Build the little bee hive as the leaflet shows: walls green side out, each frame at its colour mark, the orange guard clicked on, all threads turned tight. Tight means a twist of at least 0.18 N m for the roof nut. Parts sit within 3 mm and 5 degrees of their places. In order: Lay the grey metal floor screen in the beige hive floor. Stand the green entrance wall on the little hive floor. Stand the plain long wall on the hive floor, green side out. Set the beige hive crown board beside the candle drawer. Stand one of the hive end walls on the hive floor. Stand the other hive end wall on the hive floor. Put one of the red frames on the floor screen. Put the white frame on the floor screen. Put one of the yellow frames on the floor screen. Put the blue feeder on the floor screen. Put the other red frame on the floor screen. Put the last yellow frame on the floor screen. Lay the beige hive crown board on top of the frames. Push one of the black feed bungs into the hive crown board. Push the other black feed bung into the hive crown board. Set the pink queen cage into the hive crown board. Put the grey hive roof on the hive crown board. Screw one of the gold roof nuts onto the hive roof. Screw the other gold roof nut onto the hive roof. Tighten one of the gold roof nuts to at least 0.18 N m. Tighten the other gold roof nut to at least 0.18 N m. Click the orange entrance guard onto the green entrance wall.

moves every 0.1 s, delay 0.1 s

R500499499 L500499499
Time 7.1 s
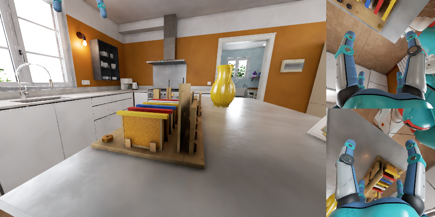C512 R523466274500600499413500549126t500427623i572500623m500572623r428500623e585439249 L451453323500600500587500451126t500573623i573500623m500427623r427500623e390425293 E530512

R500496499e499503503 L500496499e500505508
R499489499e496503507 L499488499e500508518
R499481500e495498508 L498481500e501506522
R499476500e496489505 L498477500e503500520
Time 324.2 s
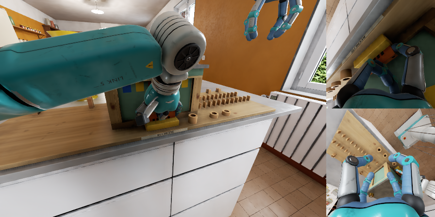C524 R565486340500600500406500465050t500468623i532500623m500531623r468500623e614425286 L496539327483584551406501467086t500540623i482500576m500440623r511500596e441505267 E483524

hold
hold
hold
L501497499
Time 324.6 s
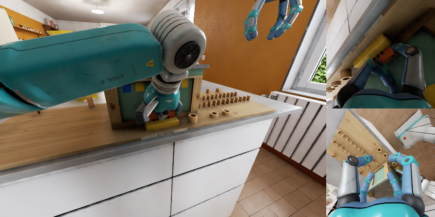C524 R565486340500600500406500465050t500468623i532500623m500531623r468500623e614425286 L496539327483585551406501467086t500540623i482500576m500440624r511500596e441505267 E483524

L501498499
L500499499
hold
L500499499
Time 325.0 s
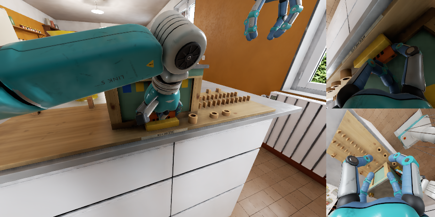C524 R565486340500600500406500465050t500468623i532500623m500531623r468500623e614425286 L496539327483584551406501467086t500540623i482500576m500440624r511500596e441505267 E483524

hold
hold
hold
hold
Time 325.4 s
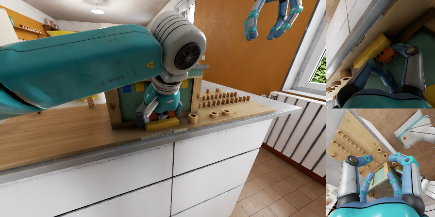C524 R565486340500600500406500465050t500468623i532500623m500531623r468500623e614425286 L496539327483584551406501467086t500540623i482500576m500440624r511500596e441505267 E483524

L500500500
hold
hold
hold
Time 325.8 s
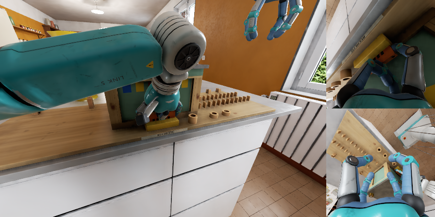C523 R565486340500600500406500465050t500468623i532500623m500531623r468500623e614425286 L496539328483584551406501467086t500540623i482500576m500440624r511500596e441505268 E483524

Lt500507501m500498501
Lm500501502
Lm500503502
Lt500505501m500504503
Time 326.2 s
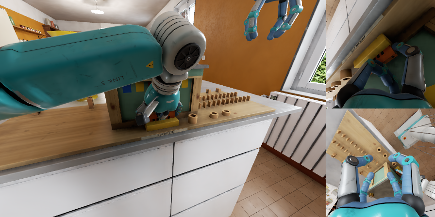C523 R565486340500600500406500465050t500468623i532500623m500531623r468500623e614425286 L496540328483584551406501467092t500544624i482500576m500439624r511500596e441505268 E483524

Lt500506501m500502502
Lt500504501m500500502
Lm500495500
Lm500490497
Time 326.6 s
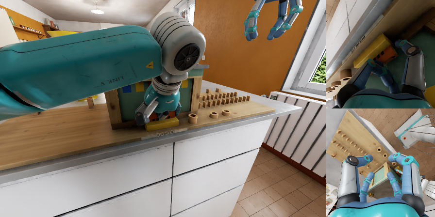C523 R565486340500600500406500465050t500468623i532500623m500531623r468500623e614425286 L496540328484584551406502467099t500550625i482500576m500438626r511500596e441505267 E483524

Lm500484494
Lt500505500
Lt500510500m500494498
Lt500512499m500501500
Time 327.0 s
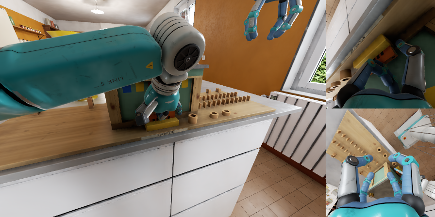C523 R565486340500600500406500465050t500468623i532500623m500531623r468500623e614425286 L496540328483584551406501467114t500552625i482500576m500424622r511500596e441505267 E483524

L501497498t500511498
L502493496t500508498
L502487492
L502483486498502501500t500503499
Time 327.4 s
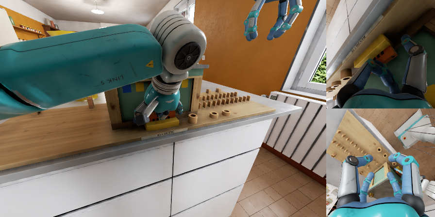C524 R565486340500600500406500465050t500468623i532500623m500531623r468500623e614425286 L496539327483584551406501467126t500565624i482500576m500425622r511500596e441505268 E483524

L500482481495505502500
L496484474490511503500
L493488470485515503500
L493492474487514503500e487494503
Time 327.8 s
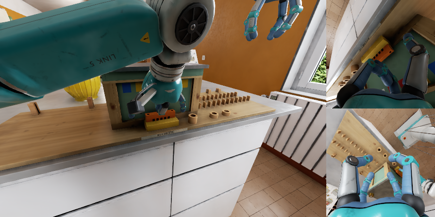C523 R565486340500600500406500465050t500468623i532500623m500531623r468500623e614425286 L496532319485588546403497475126t500568623i482500576m500426622r511500596e439503268 E483524

L495494482491510502500e489490504
L498496491e494492503
L500498497
L500499499499500500500
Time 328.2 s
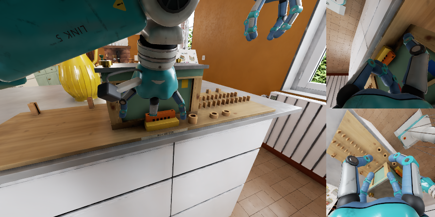C523 R565486340500600500406500465050t500468623i532500623m500531623r468500623e614425286 L494530311489593535401491491126t500568623i482500576m500426622r511500596e435501270 E483524

hold
hold
L498497498500501500500t500492501i509500520m500507501r497500504
L494495496500502501500t500479500i545500544m500514501r462500525
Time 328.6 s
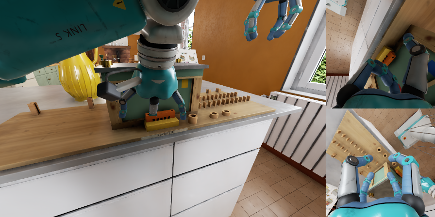C524 R565486340500600500406500465050t500468623i532500623m500531623r468500623e614425286 L494530311489593534401491491126t500568623i482500576m500426622r511500596e435500270 E483524

L485491490498505502500i564500546m500514501r442500526e482490503
L477486484496509502500t500489499m500512500e470479505
L469481480495511502500t500496500i540500511m500511500e459469504
L465478477495513502500m500511500r487500500e453464500
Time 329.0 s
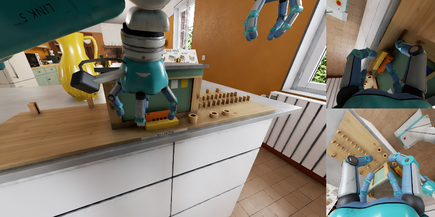C524 R565486340500600500406500465050t500468623i532500623m500531623r468500623e614425286 L488527307489594532401489499095t500548623i530500622m500440623r466500623e427496271 E483524

L463477475494514503500m500510500e453459496
L462477475493514503500t500499500e454455491
L462478475494514502500e455452485
L463478475494514502500e459460481
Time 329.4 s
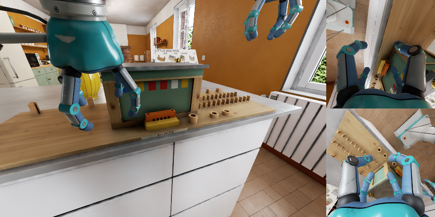C524 R565486340500600500406500465050t500468623i532500623m500531623r468500623e614425286 L472518296491596526403486520082t500547624i546500623m500451623r454500623e407478269 E483524

L467480477494513502500e465476480
L473483482495511501500
L482489488497507501500
L491495493
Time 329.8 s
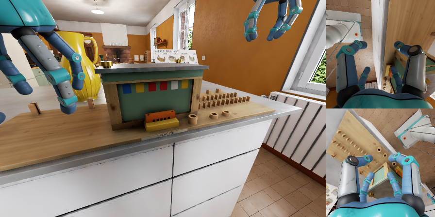C523 R565487340500600500406500465050t500468623i532500623m500531623r468500623e614425286 L458511287494598520409486539081t500547623i547500623m500453623r454500623e391467260 E483524

L498497497499501500500
L500498499
L500499500
hold
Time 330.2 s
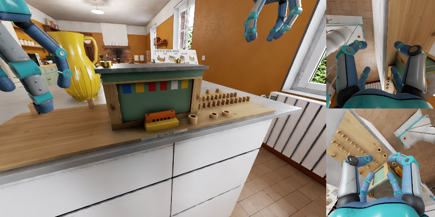C524 R565487340500600500406500465050t500468623i532500623m500531623r468500623e614425286 L455509285494598518410487542081t500547623i547500623m500453623r454500623e389466258 E483524

hold
hold
hold
hold
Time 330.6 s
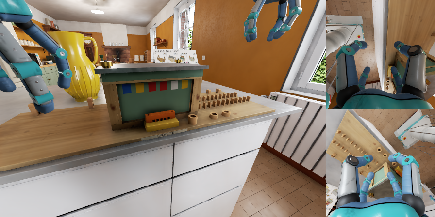C523 R565487340500600500406500465050t500468623i532500623m500531623r468500623e614425286 L455509285494598518410487542081t500547623i547500623m500453623r454500623e389467259 E483524

hold
hold
hold
hold
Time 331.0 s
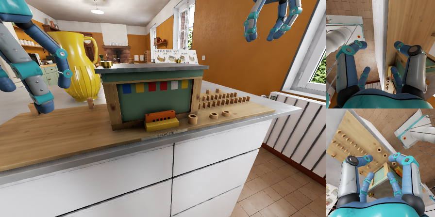C523 R565487340500600500406500465050t500468623i532500623m500531623r468500623e614425286 L455509285494598518410487542081t500547623i547500623m500453623r454500623e389467259 E483524

done
